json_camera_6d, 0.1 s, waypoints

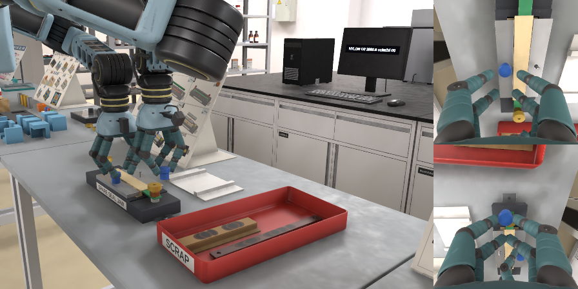R -120 43 860, 0 96 27, -79 16 -60, 18, tips 18 -17 131, 19 17 131, -19 7 127, -19 -6 127. L -219 54 925, -1 96 27, 80 -16 58, 35, tips 19 25 130, 19 -26 131, -19 -18 129, -19 19 130. Base. Camera 1232, 0 -96 -27
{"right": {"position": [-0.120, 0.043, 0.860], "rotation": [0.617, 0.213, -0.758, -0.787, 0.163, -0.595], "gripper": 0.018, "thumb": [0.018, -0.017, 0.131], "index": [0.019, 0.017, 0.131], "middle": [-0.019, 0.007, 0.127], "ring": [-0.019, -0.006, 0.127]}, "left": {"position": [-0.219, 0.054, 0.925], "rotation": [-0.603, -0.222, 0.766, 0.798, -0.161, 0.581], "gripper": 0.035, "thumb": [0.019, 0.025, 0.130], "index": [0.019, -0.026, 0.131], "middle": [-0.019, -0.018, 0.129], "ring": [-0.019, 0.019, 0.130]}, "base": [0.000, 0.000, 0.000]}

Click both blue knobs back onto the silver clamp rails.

{"right": {"position": [-0.142, 0.036, 0.899], "rotation": [0.617, 0.214, -0.757, -0.787, 0.165, -0.595], "gripper": 0.003, "thumb": [0.018, -0.006, 0.127], "index": [0.019, -0.001, 0.123], "middle": [-0.019, 0.002, 0.125], "ring": [-0.019, -0.001, 0.125]}, "left": {"position": [-0.253, 0.022, 0.948], "rotation": [-0.613, -0.217, 0.760, 0.790, -0.158, 0.592], "gripper": 0.033, "thumb": [0.019, 0.024, 0.131], "index": [0.019, -0.024, 0.131], "middle": [-0.019, -0.023, 0.131], "ring": [-0.019, 0.024, 0.131]}, "base": [0.001, 0.000, 0.001]}
